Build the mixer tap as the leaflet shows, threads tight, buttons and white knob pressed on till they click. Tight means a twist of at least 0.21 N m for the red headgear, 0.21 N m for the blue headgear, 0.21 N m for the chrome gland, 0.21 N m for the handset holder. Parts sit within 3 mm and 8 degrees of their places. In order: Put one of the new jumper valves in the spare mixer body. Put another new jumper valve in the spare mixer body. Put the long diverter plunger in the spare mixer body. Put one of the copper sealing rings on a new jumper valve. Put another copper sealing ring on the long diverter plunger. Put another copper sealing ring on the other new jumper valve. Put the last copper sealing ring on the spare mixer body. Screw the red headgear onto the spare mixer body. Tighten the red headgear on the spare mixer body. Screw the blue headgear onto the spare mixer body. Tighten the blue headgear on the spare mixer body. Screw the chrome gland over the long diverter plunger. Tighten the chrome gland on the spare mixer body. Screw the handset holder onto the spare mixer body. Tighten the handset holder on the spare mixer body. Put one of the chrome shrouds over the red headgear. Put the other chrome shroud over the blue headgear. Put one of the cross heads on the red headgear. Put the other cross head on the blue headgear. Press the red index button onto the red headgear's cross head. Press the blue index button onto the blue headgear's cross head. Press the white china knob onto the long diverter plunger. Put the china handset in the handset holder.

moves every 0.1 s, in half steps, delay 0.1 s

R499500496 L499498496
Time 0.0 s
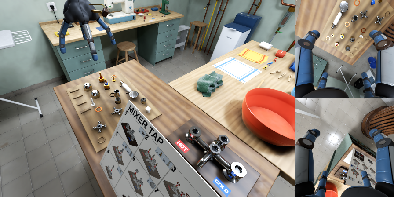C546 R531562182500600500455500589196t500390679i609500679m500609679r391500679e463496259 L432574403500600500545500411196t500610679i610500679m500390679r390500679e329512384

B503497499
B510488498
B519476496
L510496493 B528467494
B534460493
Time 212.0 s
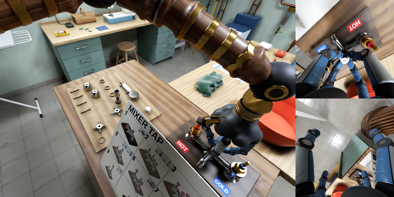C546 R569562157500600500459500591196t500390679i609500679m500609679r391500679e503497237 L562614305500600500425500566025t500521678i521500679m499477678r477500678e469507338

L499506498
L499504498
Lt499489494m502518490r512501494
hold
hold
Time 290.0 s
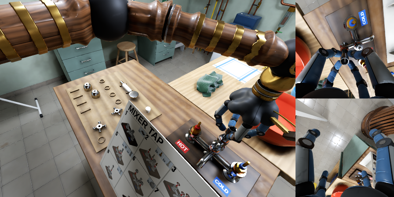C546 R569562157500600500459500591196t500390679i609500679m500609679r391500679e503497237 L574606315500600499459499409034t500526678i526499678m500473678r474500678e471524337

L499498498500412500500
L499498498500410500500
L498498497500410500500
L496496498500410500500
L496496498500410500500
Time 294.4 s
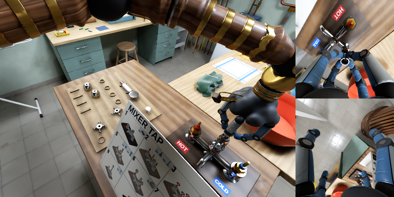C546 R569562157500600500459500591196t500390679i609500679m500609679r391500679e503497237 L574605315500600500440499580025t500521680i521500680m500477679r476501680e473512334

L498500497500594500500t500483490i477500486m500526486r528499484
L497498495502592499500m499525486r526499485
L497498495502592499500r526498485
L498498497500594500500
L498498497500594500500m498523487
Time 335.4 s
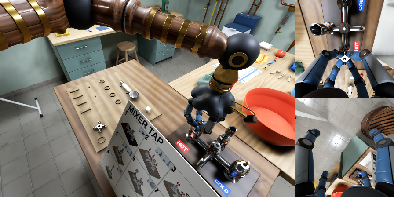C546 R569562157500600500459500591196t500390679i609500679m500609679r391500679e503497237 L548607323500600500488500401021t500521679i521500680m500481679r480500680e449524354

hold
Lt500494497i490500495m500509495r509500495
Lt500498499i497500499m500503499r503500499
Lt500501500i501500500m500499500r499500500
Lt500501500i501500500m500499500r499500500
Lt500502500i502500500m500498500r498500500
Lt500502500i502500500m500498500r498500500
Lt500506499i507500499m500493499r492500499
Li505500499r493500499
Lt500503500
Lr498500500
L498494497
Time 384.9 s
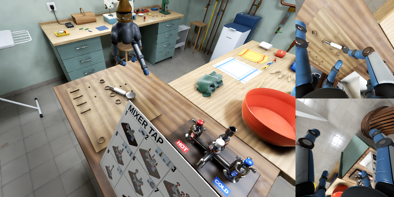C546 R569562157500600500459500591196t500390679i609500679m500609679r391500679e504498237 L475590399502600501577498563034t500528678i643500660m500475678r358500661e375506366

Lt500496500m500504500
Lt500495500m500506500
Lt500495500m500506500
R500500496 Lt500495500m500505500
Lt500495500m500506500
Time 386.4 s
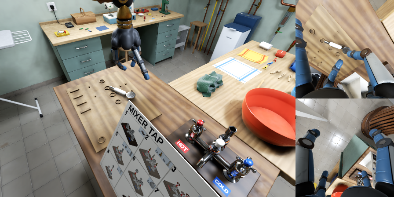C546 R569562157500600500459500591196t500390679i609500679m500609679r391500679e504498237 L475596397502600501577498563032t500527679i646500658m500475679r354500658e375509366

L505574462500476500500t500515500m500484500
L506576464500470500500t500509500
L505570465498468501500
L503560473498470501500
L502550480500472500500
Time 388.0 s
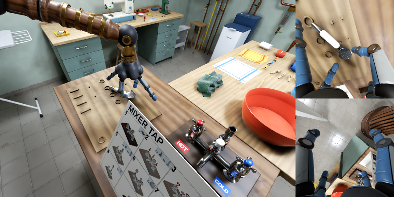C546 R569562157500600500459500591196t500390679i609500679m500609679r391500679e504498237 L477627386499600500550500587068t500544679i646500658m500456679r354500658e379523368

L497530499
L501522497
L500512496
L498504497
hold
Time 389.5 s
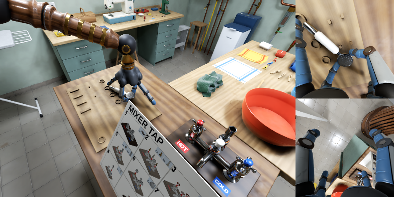C546 R569562157500600500459500591196t500390679i609500679m500609679r391500679e504498237 L476635386500600500549500587049t500533679i646500658m500464679r354500658e379528368

Lt500495498i498500501m500505498r501500501
Lt500491497i493500506m500509496r507500506
Lt500491496i492500506m500511495
Li492500506m500511495r508500506
Li492500506m500512495r508500506
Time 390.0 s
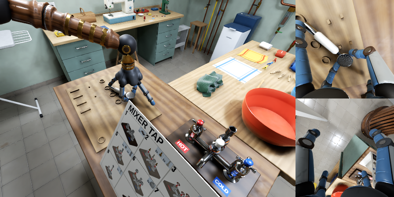C546 R569562157500600500459500591196t500390679i609500679m500609679r391500679e504498237 L477635386500600500550500587047t500531678i639500663m500465678r360500663e379528368

Lt500494498i495500504m500509497r505500504
L499496498500498500500t500498499i499500500m500503499r499500499
L499498498500496500500t500501500i502500498m500499500r495500496
L498496497500500500500t500501500m500499500
Lt500502500i501500499m500498500
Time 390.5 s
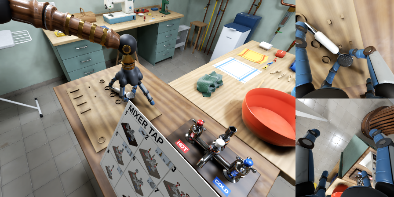C546 R569562157500600500459500591196t500390679i609500679m500609679r391500679e504498237 L477635386500600500548500588049t500533679i637500664m500464679r363500664e380528369

L498492497501502497500t500502500i501500499m500498500
L498492497t500504500i501500500m500496500
L498494497500500500500m500498500
Lt500503500i502500499r498500498
Lt500502500i504500497r496500497
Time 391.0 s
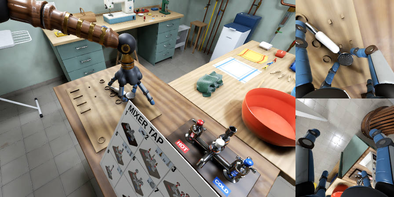C546 R569562157500600500459500591196t500390679i609500679m500609679r391500679e504498237 L476634386501600500549500587057t500538679i639500663m500461679r361500663e379528368

Li505500496r495500496
Lt500497500i505500496m500503500r495500496
Lt500495500i503500497m500505500
Lt500495500
Lt500495500m500505500
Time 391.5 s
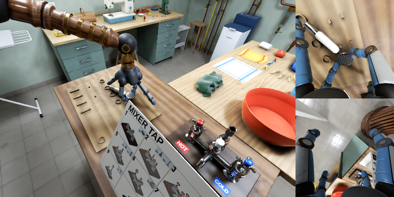C546 R569562157500600500459500591196t500390679i609500679m500609679r391500679e504498237 L476634386500600500549500587052t500535679i645500659m500464679r354500658e379528368

Lt500500499m500505500
Lt500498499m500503499
Lt500494497i502500498m500508496r503500503
Lt500491496i497500502m500511494r507500506
Li494500505r507500506
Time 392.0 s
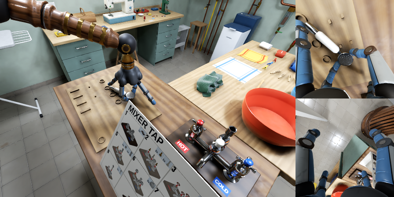C546 R569562157500600500459500591196t500390679i609500679m500609679r391500679e504498237 L476634386500600500549500587048t500534679i640500663m500466679r356500659e379528368

L499496498500498500500i494500505r508500506
Lt500492497i496500503r508500506
Li496500503r508500506
L500496496500502500500m499511496r508500505
Li497500502r508500505
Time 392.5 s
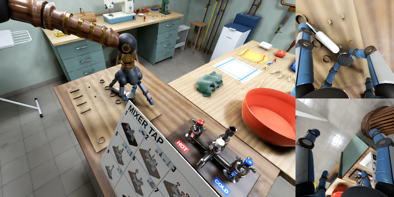C546 R569562157500600500459500591196t500390679i609500679m500609679r391500679e504498237 L476634386500600500549500587047t500533678i633500669m501467678r368500669e379528368

hold
L499498498i497500502r507500504
hold
hold
L496482498r503500501
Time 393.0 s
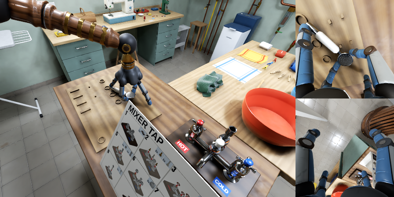C546 R569562157500600500459500591196t500390679i609500679m500609679r391500679e504498237 L476634386500600500549500587047t500533678i631500670m500466678r378500675e379527368

L495464499
L492446502r503500501
L489432504m500512495r504500501e485476498
L480424509e476470495
L472426512
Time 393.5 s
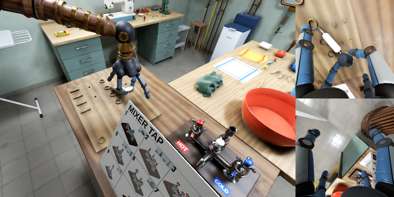C546 R569562157500600500459500591196t500390679i609500679m500609679r391500679e504497237 L474621387501600500550500587046t500533678i629500671m500467678r384500676e376522368

L465432519
L461434521
L467432515
L477428509
L493422500
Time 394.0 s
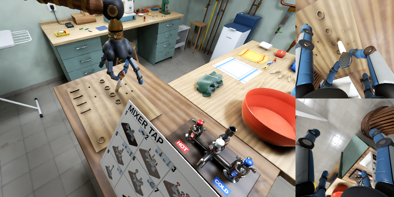C546 R569562157500600500459500591196t500390679i609500679m500609679r391500679e504497237 L465602393501600500549500587045t500532678i629500671m500468678r385500677e366511365

L507422489500498500500
L521424481503490498500m501510496
L529430474502484496500
L539440468502482496500
L547450461504482495500
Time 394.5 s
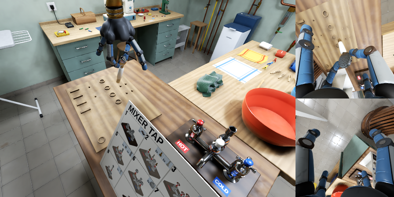C546 R569562157500600500459500591196t500390679i609500679m500609679r391500679e504497237 L470582389503600502542497591046t500533678i629500671m501467678r385500677e366499363

L553460457503482494500
L557466455503482494500
L558472452503482494500
L559476451503482494500
L559480451500482493500
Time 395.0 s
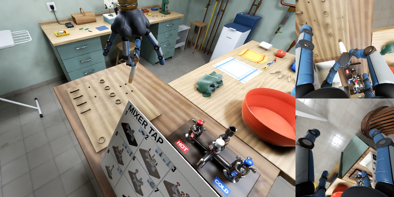C546 R569562157500600500459500591196t500390679i609500679m500609679r391500679e504497237 L486573377508599507524492597046t500533678i629500671m501467678r385500677e376491363

L558482449500482493500
L559484451502482492500
L561486450502482492500e557500501
L561486450502482492500e554528510
L561486450502482492500e557532510
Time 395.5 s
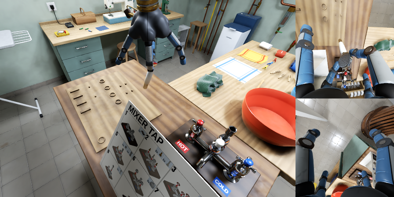C546 R569562157500600500459500591196t500390679i609500679m500609679r391500679e504498237 L504570364513599510506489599046t500533678i629500671m501467678r385500677e389488363

L559486451502482492500e561510501
L559486451502482492500
L560486448500482493500
L560486448499484491500
L561486450501484490500
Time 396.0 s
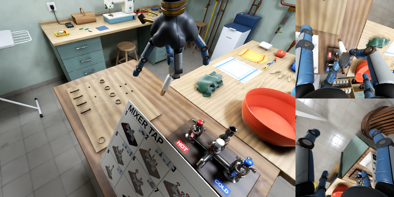C546 R569562157500600500459500591196t500390679i609500679m500609679r391500679e504498237 L521567351517598514487489598046t500533678i629500671m501467678r385500677e405489362

L559486451501482490500
L559486451501482490500
L559486451501484490500e570518489
L560486448499484491500e572536492
L560488448499482491500e572524485
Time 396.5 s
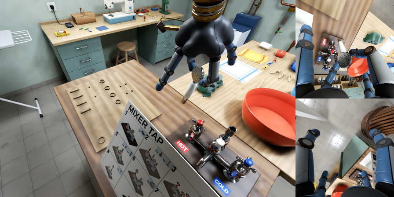C546 R569562157500600500459500591196t500390679i609500679m500609679r391500679e504498237 L539563338523596517469490595046t500533678i629500671m501467678r385500677e421488359

L559486451501482490500e570506477
L558486449501484490500
L559486451499484491500m498511496
L561488450498482489500
L561488450500482488500
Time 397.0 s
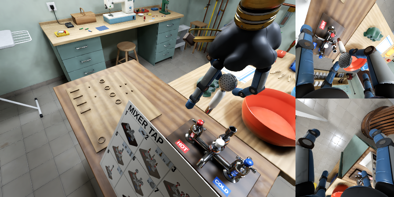C546 R569562157500600500459500591196t500390679i609500679m500609679r391500679e504498237 L556561325527594521452494588046t500533678i629500671m500467678r385500677e439490353

L558488452500484488500
L551492456498484489500
L543496463498484489500m501511495
L527504475
L510512485501498497500
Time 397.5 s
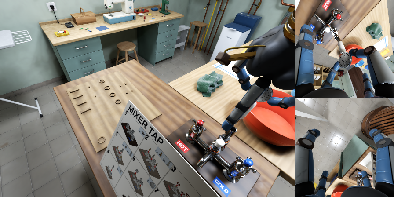C546 R569562157500600500459500591196t500390679i609500679m500609679r391500679e503498237 L570559315532592524439500579046t500533678i629500671m500467678r385500677e454490344

L500508496
hold
hold
L498498497
hold
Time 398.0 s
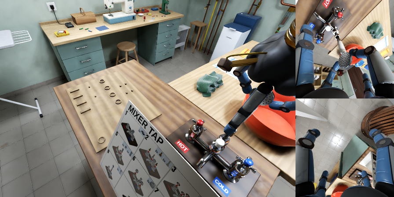C546 R569562157500600500459500591196t500390679i609500679m500609679r391500679e503497237 L572561314532591525438500579046t500533678i629500671m501467678r385500677e456491343

hold
L499500498t500490496m499514494
L499504498498498501500m499515494
L499506498497496502500t500489496
L501508497498498504500m499515493
L501508497
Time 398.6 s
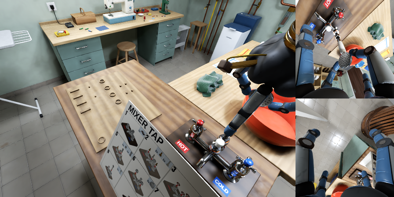C546 R569562157500600500459500591196t500390679i609500679m500609679r391500679e503498237 L572563314531592524438501578046t500533678i629500671m500467678r385500677e456492343

L501506497
L498502497
L496500498
L496502498
L498504497
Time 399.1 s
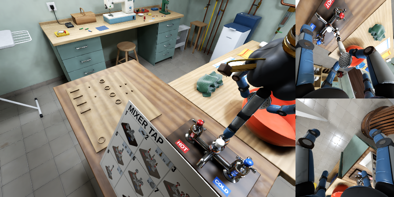C546 R569562157500600500459500591196t500390679i609500679m500609679r391500679e503497237 L572565314530592524437500578046t500533679i629500671m500467678r385500677e457493343

L499504498
L499504498
L498504497
L498506497
L498508497
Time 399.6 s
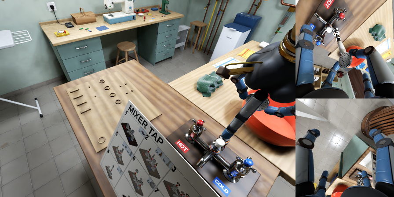C546 R569562157500600500459500591196t500390679i609500679m500609679r391500679e503497237 L573567314530592524437500578046t500532679i629500671m500467678r385500677e458494343

L498508497
L498508497
L498508497
L499508498
L497508499
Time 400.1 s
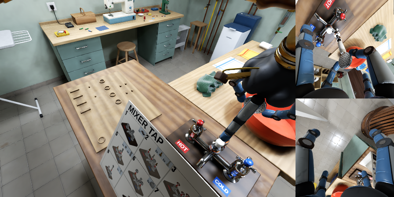C546 R569562157500600500459500591196t500390679i609500679m500609679r391500679e503497237 L573570314530592524437500578046t500532679i629500671m500467678r385500677e458496343

L496508498499500498500
L498508497
L499506498
L500504496
Lt500489495m501515494
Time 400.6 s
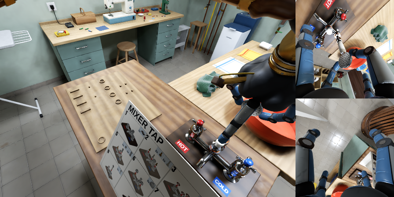C546 R569562157500600500459500591196t500390679i609500679m500609679r391500679e503497237 L572573314530592523437501578046t500532679i629500671m500467678r385500677e458497344

L498498497
hold
hold
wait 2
L499500498t500492496m499512495
Lt500497499m500504499
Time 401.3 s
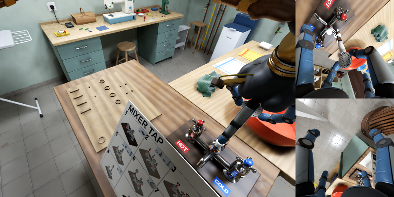C546 R569562157500600500459500591196t500390679i609500679m500609679r391500679e503498237 L573574314530592523437501578046t500532678i629500671m501467678r385500677e458498344

Lt500501500m500499500
Lt500501500
Lt500502500m500498500
Lt500502500m500498500
Lt500506500i504500497m500494500r493500497
Lt500511500i509500493m500489500r482500490
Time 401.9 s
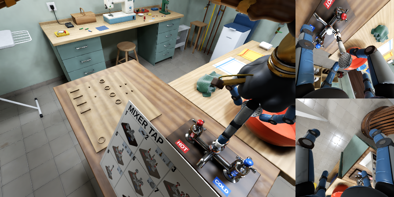C546 R569562157500600500459500591196t500390679i609500679m500609679r391500679e503498237 L573574314530592523437501578052t500535679i629500671m500464679r384500677e458498344

Lt500515500i509500493m500485500r480500489
Lt500514500i511500491m500486500r481500488
Li509500493r487500490
Li507500494r491500493
hold
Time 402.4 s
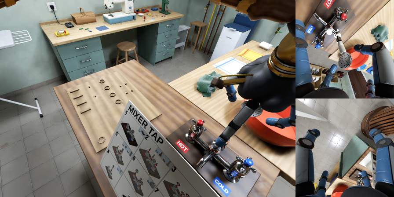C546 R569562157500600500459500591196t500390679i609500679m500609679r391500679e503498237 L573574314530592523437501578088t500554679i644500660m500446679r359500661e458498344

Lr497500498
L498494497i504500496
L495482496i505500496
L493468492r499500499
L490450492
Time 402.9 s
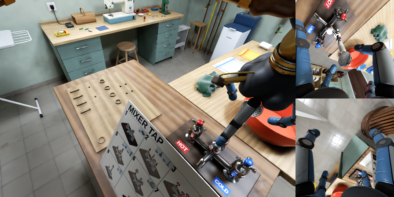C546 R569562157500600500459500591196t500390679i609500679m500609679r391500679e503498237 L572571313531592523437501578089t500554679i644500659m500446679r356500659e458497344

L484436493i501500499r498500498
L476430498
L468432505
L457440514e473500518
L451448520e469514526
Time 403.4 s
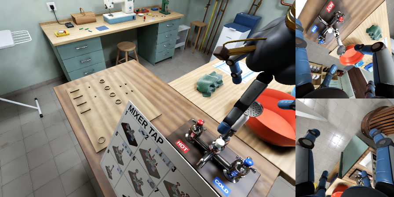C546 R569562157500600500459500591196t500390679i609500679m500609679r391500679e503497237 L566554314531592524437501578089t500554679i646500657m500446679r356500659e452488344

L453460523e466500520
L458468520r497500497e469490514
L469476514e478494511
L477484509e487496505
L488492503e500502500
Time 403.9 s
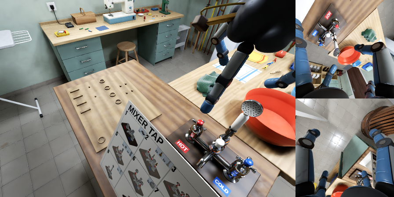C546 R569562157500600500459500591196t500390679i609500679m500609679r391500679e504498237 L555545319531592523437501578089t500554679i646500657m500446679r356500660e441487350

hold
hold
hold
hold
L498496497
hold
